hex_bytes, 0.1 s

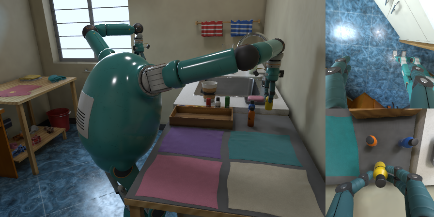R 483 386 1133, -1 100 0, 24 0 97, 24, tips 0 -21 145, 12 20 146, -12 20 147. L -164 319 1719, 0 100 0, 54 0 -84, 126, tips 0 75 145, 12 -74 147, -12 -74 147. Base. Camera 524, -1 35 94, 100 4 0

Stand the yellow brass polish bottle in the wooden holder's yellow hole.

88A84D7C7800800800ECC800800800800800800800800800800800800800800800000800800800800800800800800800800800800
